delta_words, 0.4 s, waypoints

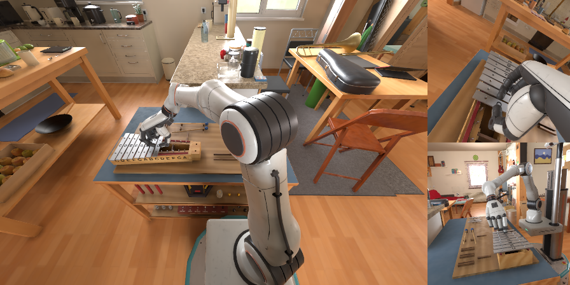R -276 540 459, -3 99 -16, -100 -2 5, 6, tips 25 47 155, 26 84 157, 9 64 89, -15 61 79, -31 59 72. Base. Head 0 48. Camera 1349, 0 74 67, 100 0 0

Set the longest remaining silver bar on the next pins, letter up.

R away 1 tipaway 0 open 1t500499500i500501500m500500500r500500500l501500501 B500499500 E501500
